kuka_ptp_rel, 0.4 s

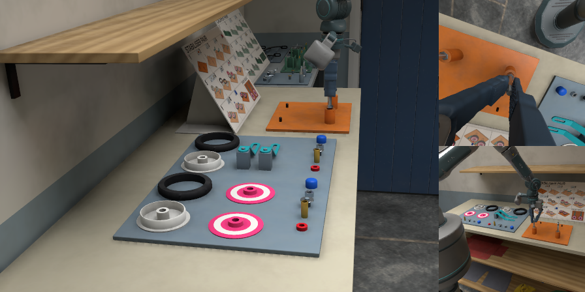R joints 63 52 93 2 34 -45, 307 -530 107, 2 1 -100, 34 94 1, 8. Torso joints 320. Base. Camera 818 1022 536, -10 -93 -34, -99 13 -5

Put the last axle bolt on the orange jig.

PTP_REL {A1 0.02, A2 0.96, A3 -0.34, A4 -0.03, A5 -0.48, A6 -0.75}
GRIP(0.3)
